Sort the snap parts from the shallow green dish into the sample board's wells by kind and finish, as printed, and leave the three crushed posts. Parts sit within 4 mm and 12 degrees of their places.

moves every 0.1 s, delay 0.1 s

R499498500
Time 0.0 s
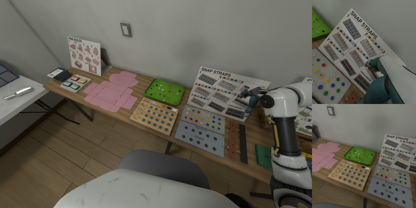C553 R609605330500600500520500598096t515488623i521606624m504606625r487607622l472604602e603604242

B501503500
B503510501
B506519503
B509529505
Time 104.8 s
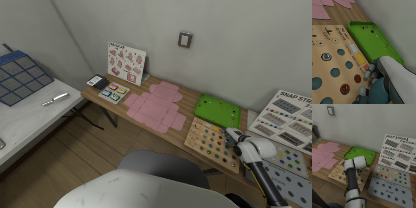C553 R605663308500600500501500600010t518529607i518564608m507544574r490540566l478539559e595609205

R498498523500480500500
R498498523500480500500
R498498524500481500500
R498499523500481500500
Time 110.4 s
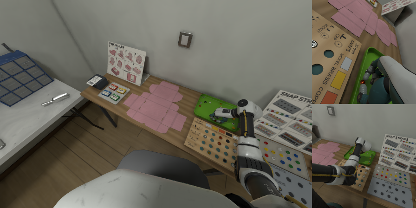C553 R603664338501600500420500560003t517533606i518558608m507544567r490541560l479540554e586613258

R490495469500519501500t500502499i501496498
R491498468500519500500m500500499r499501499
R491499468500520500500t500503499i501495498m500500498l500500499
R491500468500520500500t500504498r500501498l500501498
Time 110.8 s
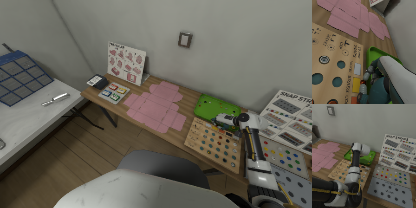C553 R600662325501600500439500579003t517533606i519558608m507544566r490541559l479540554e590617236

R491499469500519500500m500501498r500501498
R491499468500519500500i501495497m500501498r500501498l500501498
R490499469500520500500r500501498
R490500469500520501500
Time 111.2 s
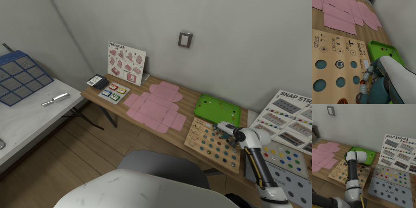C553 R596662313501600500463500593003t517533607i519558608m507545564r490542557l478542552e592614215

R491499469500520501500
R491500468500520500500
R491499470500519500500
R490499469499519500500
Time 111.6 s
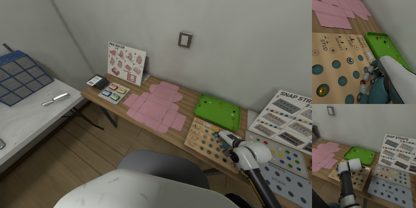C553 R593662300500600501490499600003t517533607i519558608m507545563r490543556l478542551e592608198

R491500470499519500500
R491501471500519500500
R492503475500517500500
R493505478499514500500
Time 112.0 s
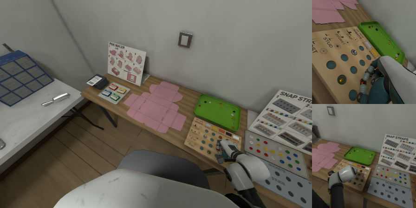C553 R589663287500600501517499599003t517533607i519558608m507545563r490543556l478542551e586604185

R495507485499510500500t500503498
R497510493t500501499i500497498m500500501r500500501l501500501
R498509498500502499500m500499502r500499502l501499502
R499504501m500499503r500499503
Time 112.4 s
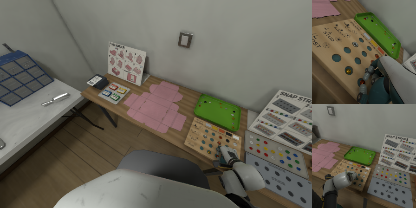C553 R588666282500600501528500596003t517533607i518558608m507545564r490543557l478542552e577606179

Rm500499503l500499502
hold
hold
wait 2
R499500503
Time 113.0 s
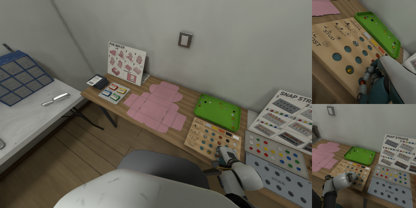C553 R588667282500600501529499596003t517533607i518558608m507544567r490542559l478541554e574607179

hold
R499500502
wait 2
Ri500499499
R499500502t500501500i500499500
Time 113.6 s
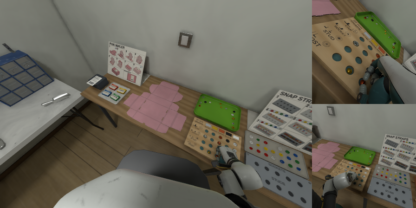C553 R588667282500600501529499596003t517533607i518558608m507544567r490542559l478541554e574608180

Rt500498500i500502500
R499498501t500495500i499504500
R501492502i499505500
R505486505500501500500t500498500i499504500m500500502r500499502l500500501
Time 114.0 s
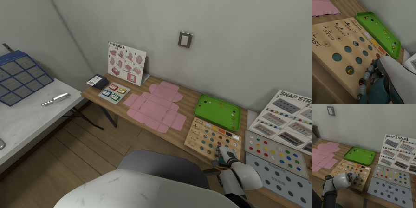C553 R588667282500600501529499596007t517530607i518561608m507544567r490542559l478541554e573608180

R516486512500502500500m500500504r500498503l500500502
R528490520499504500500m500500505r500499505l500500503
R538494527499505500500i500501500m499500504r500500504l500500502
R542496530500506500500m499500503r500500502l500500502
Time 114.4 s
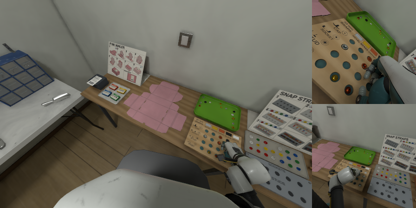C553 R596662288500600500533500595009t517529607i518564608m507544571r490540563l478540556e586603184

R543497530500506500500r500500502
R542497530500506500500l500500501
R542497530500506499500m500500501l500500501
R539497528500505499500l501499502
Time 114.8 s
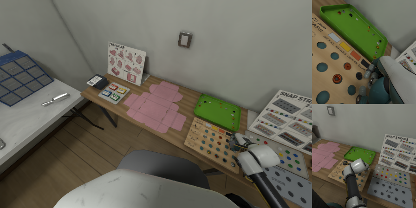C553 R614662299499600500541500591009t517529607i518564608m506543573r490540566l478540558e597602196

R534497525500505499500
R529497521501504499500
R522498515501503499500
R515498511500502500500
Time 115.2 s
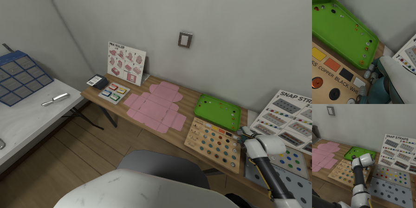C553 R628661309500600500546500589009t517529607i518565608m506543574r490540566l479539559e599606208

R507498506
R502498503
hold
hold
hold
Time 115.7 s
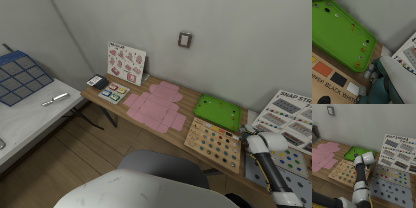C553 R632661311500600500547500588009t517529607i518565608m506543574r490540566l479539559e599607212

hold
Rt504502501i500502501m500500501
Rt525514502i498519509m500500514r500499505l500499501
Rt542532495i500549507m498529546r498509535l499500516
Rt544548482i505564496m497582545r494551554l493521540
Rt523555470i507558481m499602516r493595533l483563537
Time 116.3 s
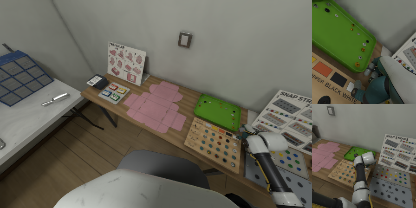C553 R631661311500600500547500588008t540541609i516584617m506544592r490539575l479538563e599608212

Rt500547470i509532481m501579487r494596498l481578513
Rt487530479r498559477
Rt489513491i504501499m500507494
Rt497497505i502493508m500475514r500497502l500504497
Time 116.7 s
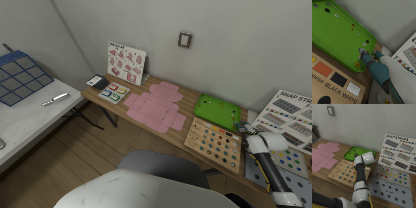C553 R631661311500600500547500588028t562600576i525641599m505646609r483640603l460612595e599607212

Rt494489513i503485514m500421512r503447520l503482510
Rt486482518i502474519m501397473r506405496l512438507
Rt478481514i502480513m501422446r507406455l517422475
Rt481487509i501487507m501468449r503449437l513442453
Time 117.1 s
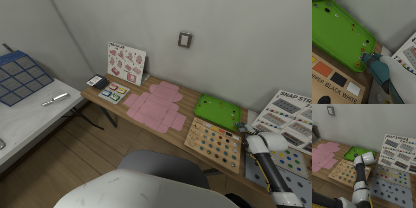C553 R631661311500600500547500588000t552593587i529627612m505571620r487589623l465594603e599607212

Rt488492503i500492504r501489457l508479460
Rt496497500m500500493l503500481
Rt500497501m500501494r500500496l501501494
R497501501t501498500l500501497
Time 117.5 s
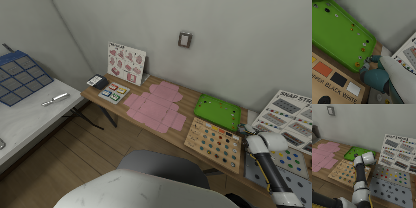C553 R631661311500600500547500588000t532580595i529611621m506539569r490538560l478537558e599607212

R494504502
R493508503
R496509502t499500500
R498509501
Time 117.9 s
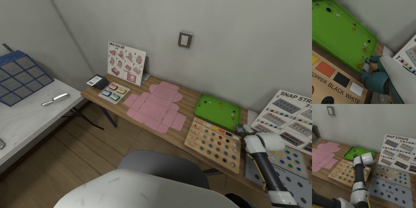C553 R630663312500600500547500588000t533578595i529610621m505540564r490538559l478538555e596610213

R499508500
R499504500
hold
R499500500
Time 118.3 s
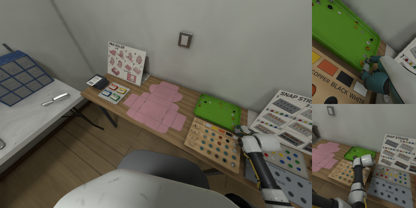C553 R630666312500600500547500588000t533578595i529610621m505540564r490538559l478538555e594612214

Ri500499500
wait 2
R499500502
R499499504
R498499507
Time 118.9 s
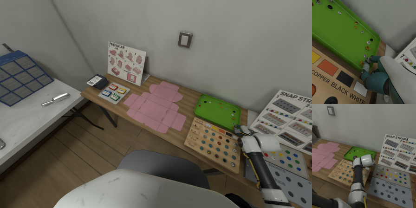C553 R630667312500600501547500588000t533578595i529610621m505540564r490538559l478538555e594613214

R497499509
R496499511
R496499512
R497499512
